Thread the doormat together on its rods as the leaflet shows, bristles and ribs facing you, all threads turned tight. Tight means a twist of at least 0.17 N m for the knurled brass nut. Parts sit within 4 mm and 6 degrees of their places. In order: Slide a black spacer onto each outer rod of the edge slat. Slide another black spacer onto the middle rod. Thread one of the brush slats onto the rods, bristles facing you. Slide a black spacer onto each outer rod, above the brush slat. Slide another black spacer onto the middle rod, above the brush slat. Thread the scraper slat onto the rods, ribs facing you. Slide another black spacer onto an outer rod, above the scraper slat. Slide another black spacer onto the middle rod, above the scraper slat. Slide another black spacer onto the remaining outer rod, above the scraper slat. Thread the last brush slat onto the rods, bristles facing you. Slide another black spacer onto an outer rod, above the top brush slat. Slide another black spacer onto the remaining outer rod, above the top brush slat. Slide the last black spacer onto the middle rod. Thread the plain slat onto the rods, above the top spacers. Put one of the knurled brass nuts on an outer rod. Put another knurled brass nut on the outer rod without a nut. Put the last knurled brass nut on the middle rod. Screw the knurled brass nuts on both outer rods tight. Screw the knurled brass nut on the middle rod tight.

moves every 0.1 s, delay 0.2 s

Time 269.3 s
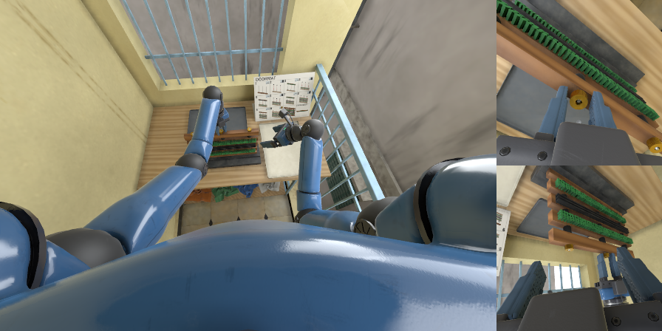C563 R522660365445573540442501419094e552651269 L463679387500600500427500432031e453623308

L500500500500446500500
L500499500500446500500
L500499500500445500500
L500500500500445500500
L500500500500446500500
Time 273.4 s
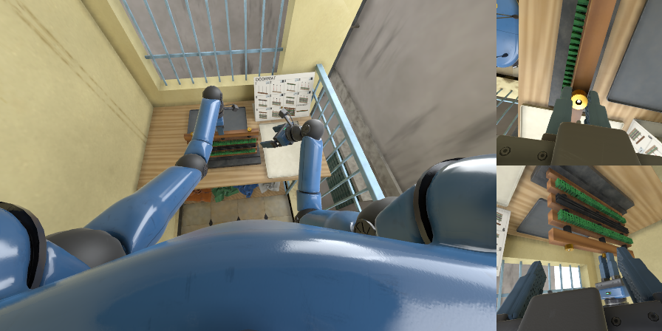C563 R522660365445573540442501419094e552651269 L463679387500600500507500600021e453624307

L500500500500554500500
L500499499500554500500
L500499499500555500500
L500499500500555500500
L500499500500554500500
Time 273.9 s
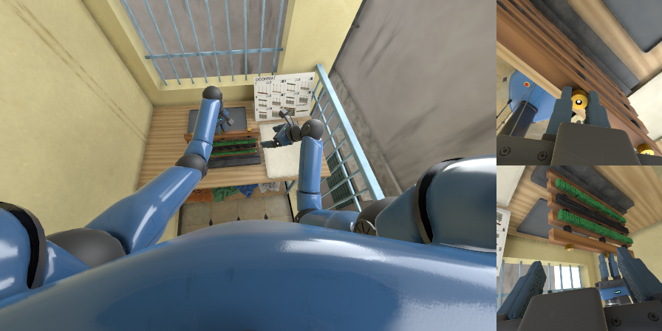C564 R522660365445573540442501419094e552651269 L463679387500600500590500545021e452624307

L500499500500554500500
L500499499500554500500
L500499499500554500500
L500499499500555500500
L500499500500555500500
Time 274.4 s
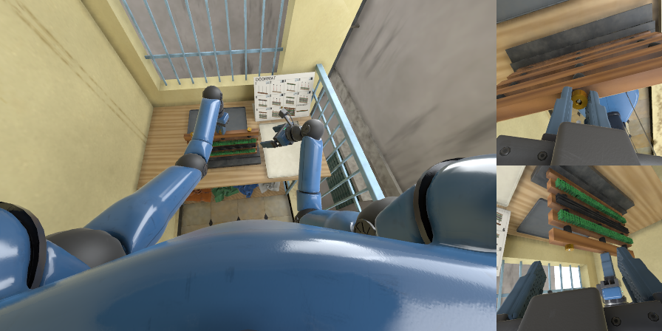C564 R522660365445573540442501419094e552651269 L463679387500600500584500446021e453624307

L499499500500554500500
L499499499500554500500
L499499499500555500500
L499499499500554500500
L499499500500554500500
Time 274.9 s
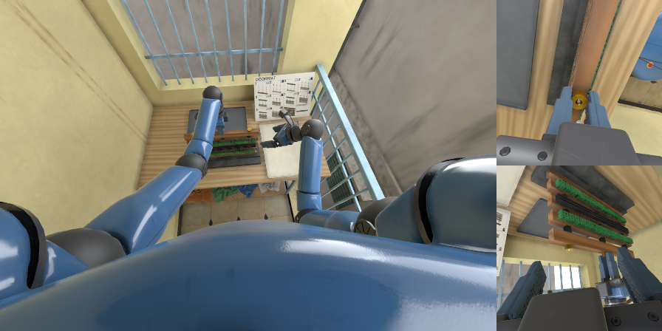C564 R522660365445573540442501419094e552651269 L463679387500600500496500400021e453623308

L500499500500555500500
L500499499500555500500
L500499499500554500500
L500499500500551500500
L500499500500532500500
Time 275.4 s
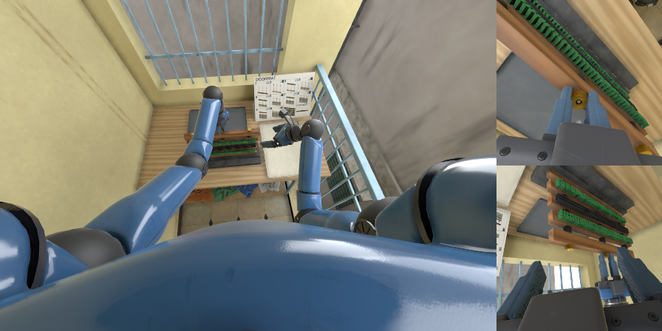C564 R522660365445573540442501419094e552651269 L463679387500600500412500453021e453623308

hold
hold
hold
L500499499500500500510
hold
hold
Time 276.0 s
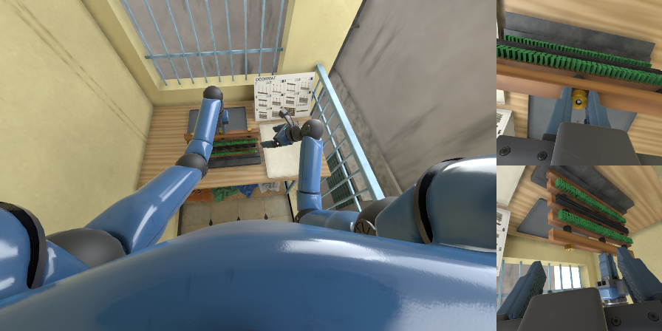C564 R522660365445573540442501419094e552651269 L463679387500600500401500490021e453623308

L500499500
hold
hold
L500500500500488500500
L500500499500466500500
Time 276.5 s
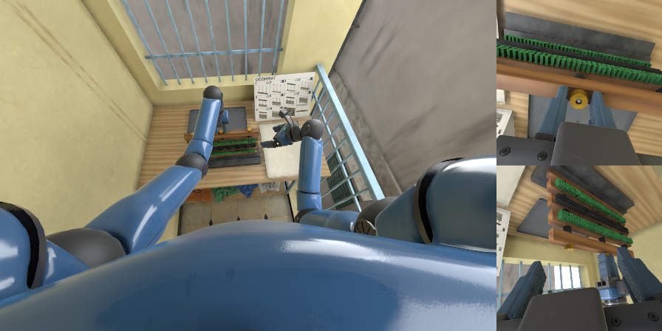C563 R522660365445573540442501419094e552651269 L463679387500600500401500490031e453623308

L500500499500450500500
L500500500500446500500
L500499500500446500500
L500499500500445500500
L500500499500445500500
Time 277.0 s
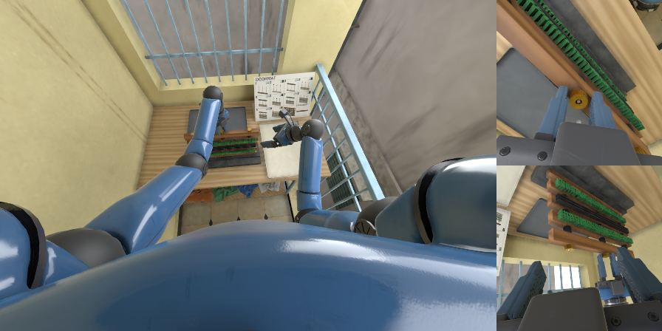C563 R522660365445573540442501419094e552651269 L463679387500600500443500418031e453623308

L500500499500445500500
L500500500500446500500
L500499500500446500500
L500499500500445500500
L500500500500446500500
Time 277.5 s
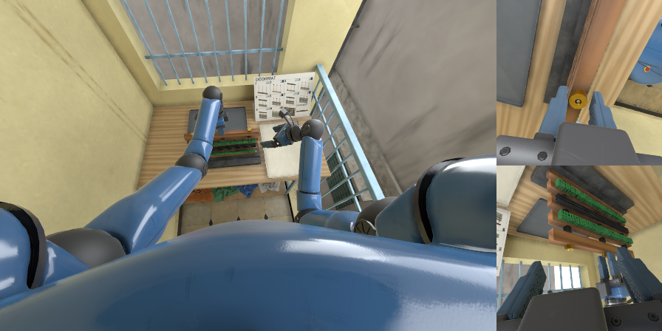C563 R522660365445573540442501419094e552651269 L463679387500600500542500409031e453623308

L500500500500446500500
L500499500500445500500
L500499499500446500500
L500500499500446500500
L500500500500445500500
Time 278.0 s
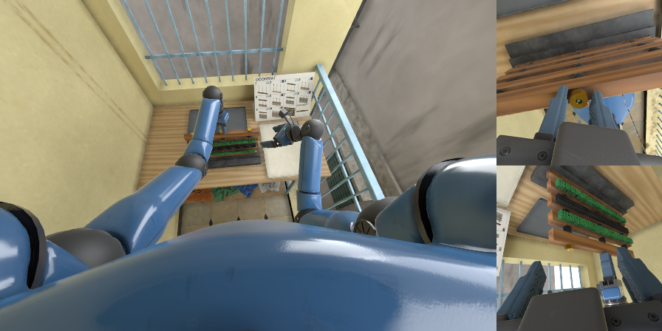C563 R522660365445573540442501419094e552651269 L463679387500600500599500490031e453624308

L500500500500445500500
L500499500500445500500
L500500500500446500500
L500500500500446500500
L500500500500445500500
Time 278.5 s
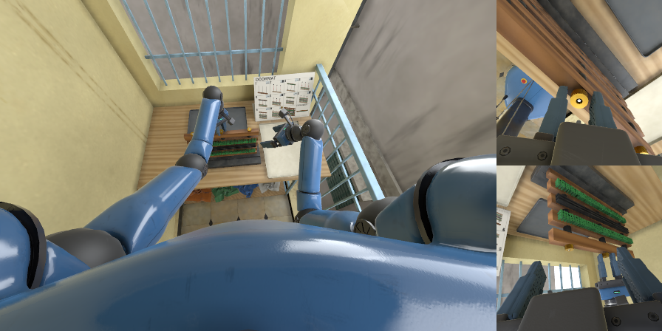C563 R522660365445573540442501419094e552651269 L463679387500600500559500581031e453623308

L500499500501445500500
L500499499501446500500
L500500499500446500500
L500500500500445500500
L500499500500445500500
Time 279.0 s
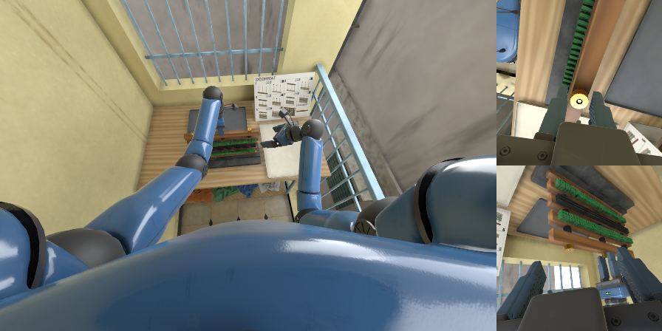C563 R522660365445573540442501419094e552651269 L463679387500600500461500592031e453624308

L500499500500446500500
L500500500500458500500
L500500500500480500500
hold
hold
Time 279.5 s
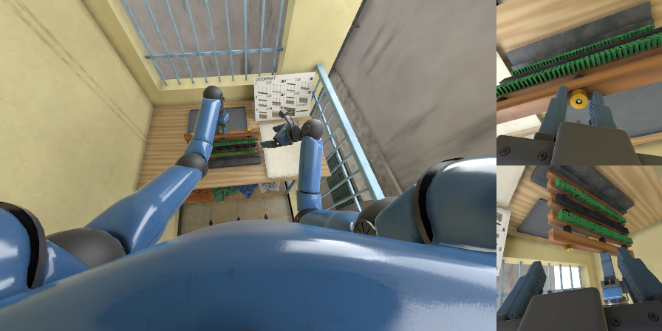C563 R522660365445573540442501419094e552651269 L463679387500600500407500535031e453623308

L500500499500500500483
hold
hold
hold
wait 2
L500499500500512500500
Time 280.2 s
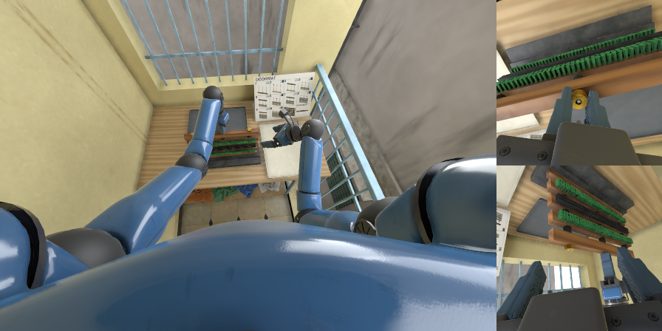C563 R522660365445573540442501419094e552651269 L463679387500600500406500535020e453623308

L500499500500534500500
L500499500500550500500
L500499500500554500500
L500499500500554500500
L500499499500555500500
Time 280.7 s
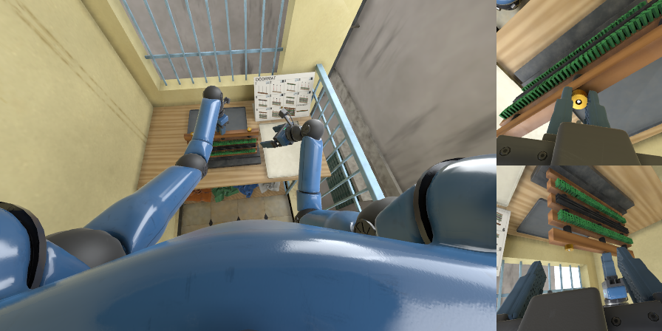C564 R522660365445573540442501419094e552651269 L463679387500600500439500579020e453623308

L500499499500555500500
L501499500500554500500
L501499500500554500500
L501499499500555500500
L500499499500555500500
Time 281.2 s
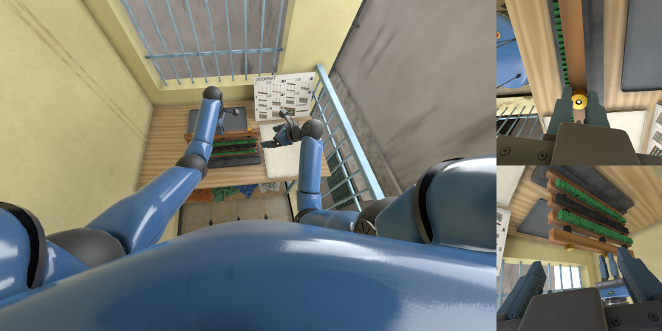C563 R522660365445573540442501419094e552651269 L463679387500600500537500593020e453624307

L500499500499555500500
L500499500499554500500
L500499499500554500500
L500499499500555500500
L500499499499555500500
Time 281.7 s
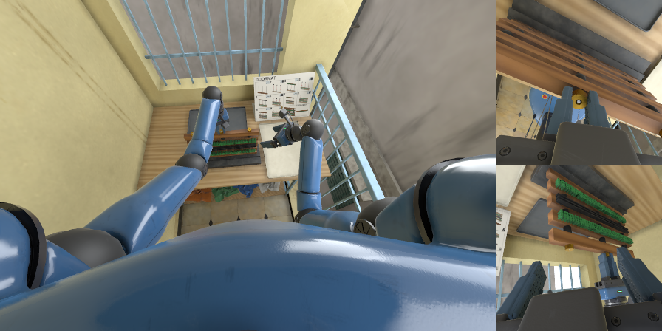C564 R522660365445573540442501419094e552651269 L463679387500600500599500516020e453624307

L500499499499554500500
L500499499500554500500
L500499499500554500500
L499499499500555500500
L499499499500555500500
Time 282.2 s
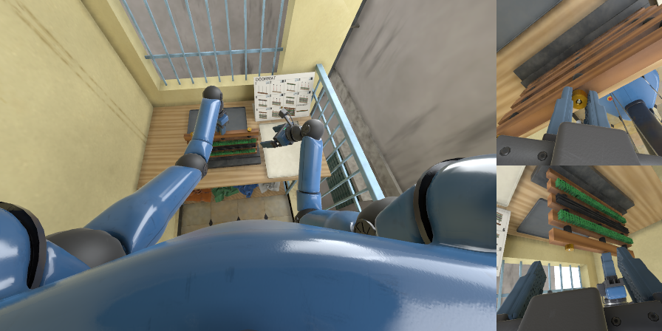C564 R522660365445573540442501419094e552651269 L463679387500600500564500423020e453623308

L499499499500554500500
L499499500500554500500
L499499500500555500500
L499499499500555500500
L499499499500554500500
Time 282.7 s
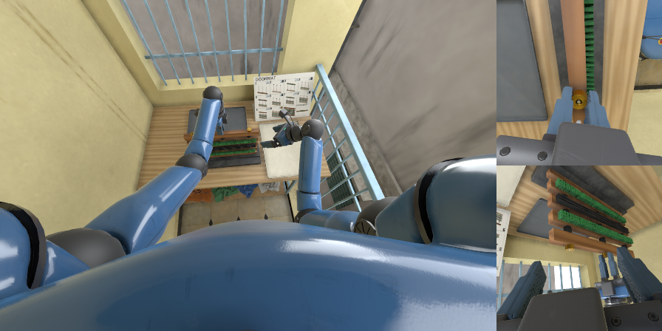C564 R522660365445573540442501419094e552651269 L463679387500600500475500403020e453623308

L499499500500554500500
L499499500500555500500
L500499500500542500500
L500499499500520500500
hold
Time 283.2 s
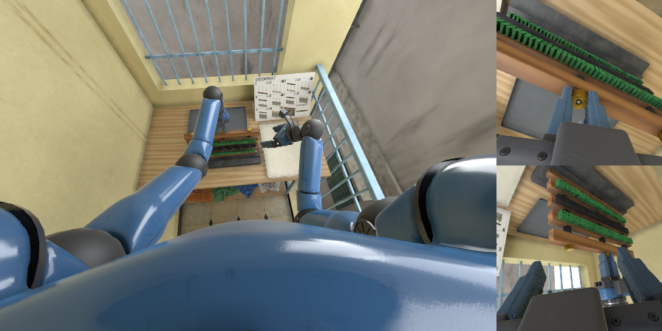C563 R522660365445573540442501419094e552651269 L463679387500600500402500480020e453623308

hold
L500499500500500500511
hold
hold
hold
hold
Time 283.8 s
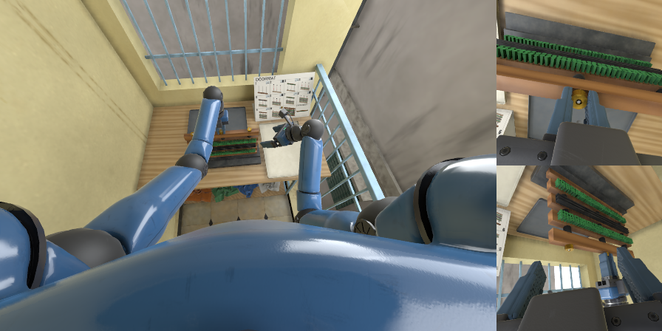C563 R522660365445573540442501419094e552651269 L463679387500600500401500490027e453623308

hold
L500499499500496500500
L500499499500477500500
L500500500500456500500
L500500500500447500500
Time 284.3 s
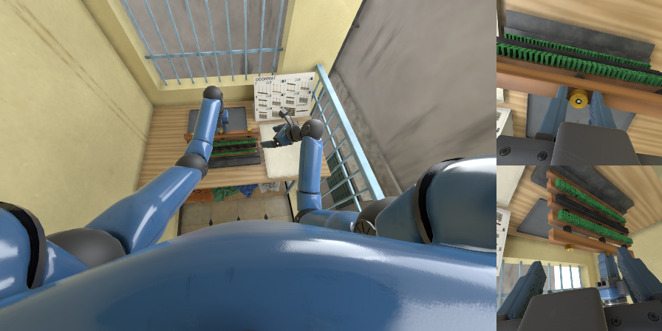C563 R522660365445573540442501419094e552651269 L463679387500600500403500475031e453624308

L500500500500446500500
L500500500500446500500
L500499500500446500500
L500499499500445500500
L500500499500445500500
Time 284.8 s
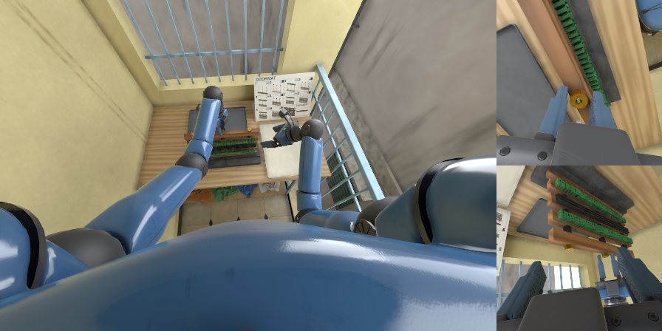C563 R522660365445573540442501419094e552651269 L463679387500600500471500404031e453623308

L500500499500446500500
L500500500500446500500
L500500500500445500500
L500499500500445500500
L500499500500446500500
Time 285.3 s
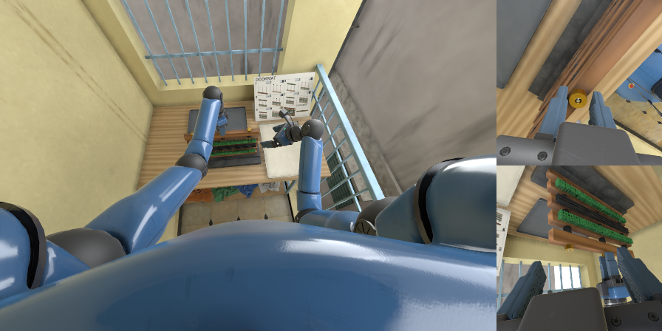C563 R522660365445573540442501419094e552651269 L463679387500600500568500427031e453623308

L500500500500446500500
L500500500500446500500
L500499500500445500500
L500499500500445500500
L500500499500446500500
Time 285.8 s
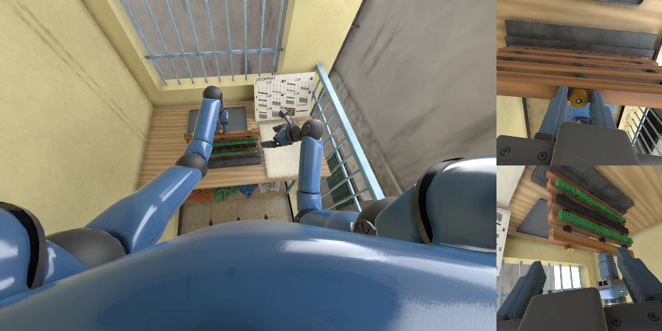C563 R522660365445573540442501419094e552651269 L463679387500600500598500521031e453623308

L500500499500446500500
L500500500501446500500
L500499500501445500500
L500500499500445500500
L500500500500445500500
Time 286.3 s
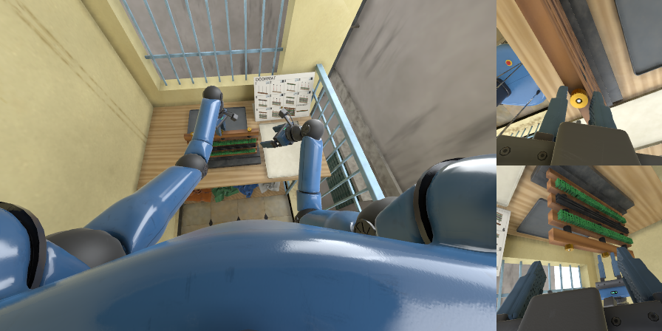C563 R522660365445573540442501419094e552651269 L463679387500600500531500595031e453624307

L500499500500446500500
L500499500500446500500
L500500500500446500500
L500500500501445500500
L500500500501449500500
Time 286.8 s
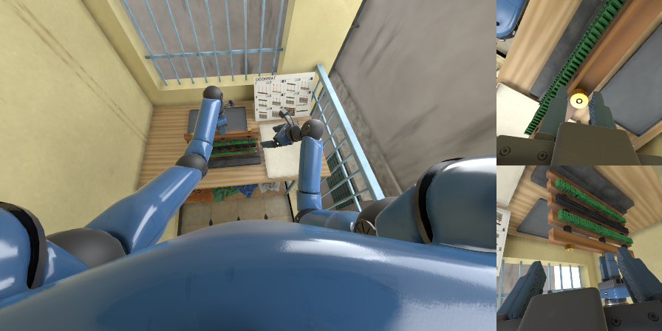C563 R522660365445573540442501419094e552651269 L463679387500600500434500575031e453623308

L500500499500469500500
L500499500500489500500
L500499500
L500500500500500500483
hold
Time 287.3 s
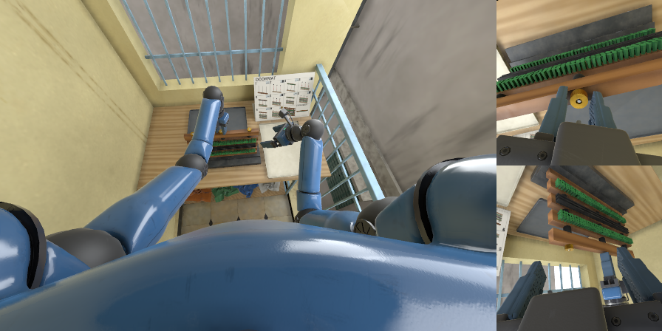C563 R522660365445573540442501419094e552651269 L463679387500600500406500535031e453624308

hold
hold
hold
L500499499
L500499499500504500500
